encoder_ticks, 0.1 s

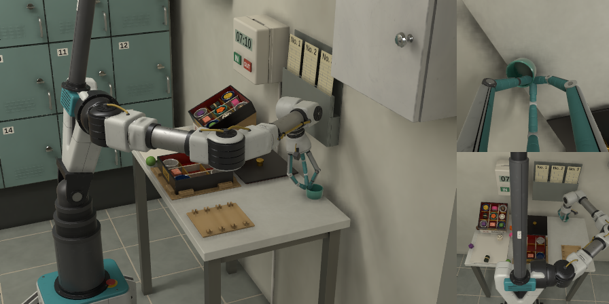R joints 103 56 -89 81 -98 79 89, 710 -337 24, 25 -3 -97, -42 90 -14, 0, tips 0 -8 199, 4 3 199, -5 3 198. Torso joints 189. Base. Camera -356 -1931 1047, 40 81 -43, 90 -44 0
3216,2686,1037,2969,931,2947,3066,0,0,-8,199,4,3,199,-5,3,198,189,0,0,2048

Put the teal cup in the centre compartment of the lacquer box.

3220,2685,1039,2967,932,2953,3065,28,0,14,189,-21,-12,185,21,-12,185,189,0,0,2048
